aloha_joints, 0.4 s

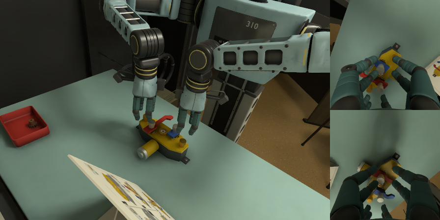R joints 94 39 -98 110 -87 83 37, 423 -102 112, -3 2 -100, -83 -56 1, 30, tips 19 -23 131, 19 23 131, -19 23 131, -19 -23 131. L joints 111 21 -113 114 -78 67 120, 374 21 112, 2 -2 -100, 83 55 1, 31, tips 19 23 131, 19 -24 131, -19 -23 131, -19 23 131. Torso joints 704. Base. Camera 796 229 524, -65 -45 -62, -64 76 12
[1.945, 0.361, -1.976, 1.985, -1.362, 1.178, 2.101, 0.27, 0.019, 0.023, 0.131, 0.019, -0.024, 0.131, -0.019, -0.023, 0.131, -0.019, 0.023, 0.131, 1.648, 0.672, -1.714, 1.923, -1.517, 1.445, 0.653, 0.27, 0.019, -0.023, 0.131, 0.019, 0.023, 0.131, -0.019, 0.023, 0.131, -0.019, -0.023, 0.131, 0.704, 0.000, 0.000, 0.000]

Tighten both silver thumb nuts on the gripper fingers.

[2.024, 0.256, -2.013, 2.018, -1.365, 1.097, 2.934, 0.27, 0.019, 0.024, 0.131, 0.019, -0.024, 0.131, -0.019, -0.024, 0.131, -0.019, 0.023, 0.131, 1.637, 0.553, -1.702, 1.770, -1.457, 1.471, -0.101, 0.27, 0.019, -0.024, 0.132, 0.019, 0.024, 0.131, -0.019, 0.023, 0.131, -0.019, -0.022, 0.131, 0.703, 0.000, 0.000, 0.000]
